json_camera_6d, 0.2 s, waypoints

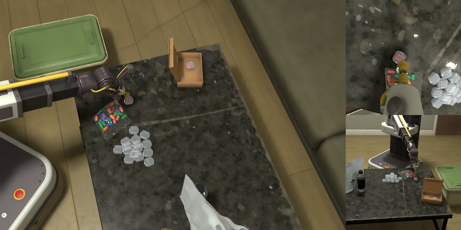R -188 -83 1490, 33 26 91, 82 39 -41, 40. Camera 1359, 4 -46 -89
{"arm": {"position": [-0.188, -0.083, 1.490], "rotation": [0.456, -0.886, 0.081, 0.824, 0.387, -0.413], "gripper": 0.040}}

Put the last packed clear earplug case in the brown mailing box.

{"arm": {"position": [-0.205, -0.079, 1.493], "rotation": [0.453, -0.887, 0.086, 0.831, 0.386, -0.400], "gripper": 0.040}}
